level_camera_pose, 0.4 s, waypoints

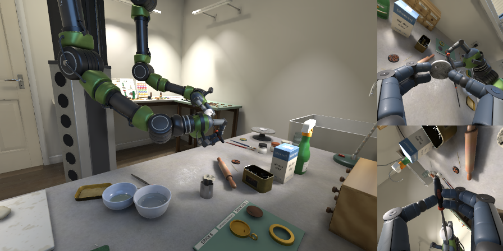R 125 196 623, 72 45 52, -62 76 20, 5, tips 0 -12 128, 12 11 130, -12 11 130. L 93 139 768, 34 43 -84, -63 -56 -54, 29, tips 0 23 128, 12 -23 131, -12 -23 130. Base. Camera 360, 1 25 97, 100 -5 0
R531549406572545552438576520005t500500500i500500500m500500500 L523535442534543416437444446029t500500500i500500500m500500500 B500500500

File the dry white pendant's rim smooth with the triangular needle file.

R530547410572545552438576520000t500509495i500491495m500493496 L523535442534542416496411454014t500489495i500510496m500510496
